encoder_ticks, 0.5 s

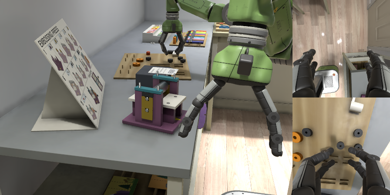R joints 24 -9 78 38 129 136 -93, 487 -378 868, 0 0 -100, -95 -30 0, 36, tips 18 -26 147, 18 26 147, -18 25 147, -18 -25 147. L joints 69 -14 82 58 122 145 -130, 245 628 969, 9 23 -97, 99 -7 7, 126, tips 18 74 147, 18 -74 147, -18 -74 147, -18 74 147. Torso joints 672. Base. Camera 276 1134 1229, 20 -91 -36, -98 -22 0
2321,1943,2935,2482,3510,3601,989,36,18,-26,147,18,26,147,-18,25,147,-18,-25,147,2833,1890,2979,2704,3440,3694,566,126,18,74,147,18,-74,147,-18,-74,147,-18,74,147,672,0,0,2048

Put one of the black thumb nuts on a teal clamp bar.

2321,1951,2856,2513,3564,3528,1040,36,18,-26,147,18,26,147,-18,26,147,-18,-26,147,2834,1890,2979,2704,3440,3694,566,126,18,74,147,18,-74,147,-18,-74,147,-18,74,147,672,0,0,2048
